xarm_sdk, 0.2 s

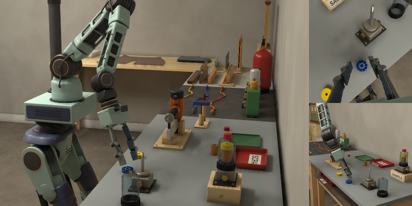R 401 -322 57, 39 -17 -90, -40 -92 0, 56. Camera 877 -1858 636, -23 94 -23, 97 24 1
arm.set_servo_cartesian([401.3, -322.1, 57.4, -179.8, -25.3, -23.9])
arm.set_gripper_position(345)

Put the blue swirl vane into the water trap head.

arm.set_servo_cartesian([397.6, -318.6, 35.4, -179.8, -25.3, -23.9])
